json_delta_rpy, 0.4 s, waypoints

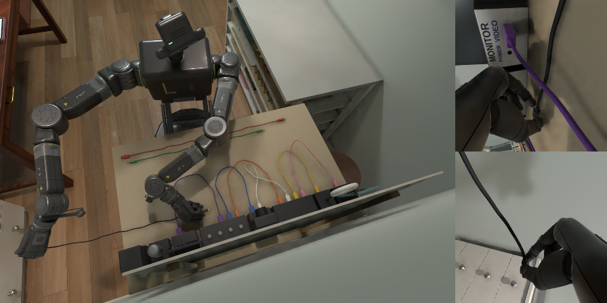R 714 -580 46, 4 -78 -63, 100 6 0, 0, tips 16 37 124, 16 57 126, 7 45 63, -10 43 56, -22 42 51. L 658 27 12, -8 78 -63, -99 -11 0, 8, tips 15 -30 124, 15 -63 125, 6 -43 75, -10 -40 66, -21 -39 60. Base. Camera 863 45 997, -42 12 -90, 15 99 6

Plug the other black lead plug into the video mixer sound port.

{"right": {"position": {"x": -0.2, "y": 0.0, "z": 0.0}, "rotation": {"roll": 0.1, "pitch": 0.2, "yaw": -0.6}, "grip": 0.01, "thumb": {"thumb_x": 1.1, "thumb_y": 9.9, "thumb_z": -3.0}, "index": {"index_x": 2.0, "index_y": -9.3, "index_z": -2.9}, "middle": {"middle_x": 0.0, "middle_y": 0.0, "middle_z": -0.2}, "ring": {"ring_x": -0.5, "ring_y": -0.7, "ring_z": 0.4}, "little": {"little_x": 0.3, "little_y": -0.4, "little_z": 0.2}}, "left": {"position": {"x": 0.0, "y": 0.0, "z": -0.8}, "rotation": {"roll": -0.1, "pitch": 0.1, "yaw": 0.0}, "grip": 0.00, "thumb": {"thumb_x": 0.9, "thumb_y": -8.0, "thumb_z": 0.1}, "index": {"index_x": 0.8, "index_y": 6.3, "index_z": 0.4}, "middle": {"middle_x": -0.1, "middle_y": 0.2, "middle_z": -0.3}, "ring": {"ring_x": -0.3, "ring_y": -0.2, "ring_z": 0.1}, "little": {"little_x": 0.2, "little_y": -0.2, "little_z": 0.1}}, "base": {"forward": -0.1, "left": 0.2, "turn_left": 0.0}}
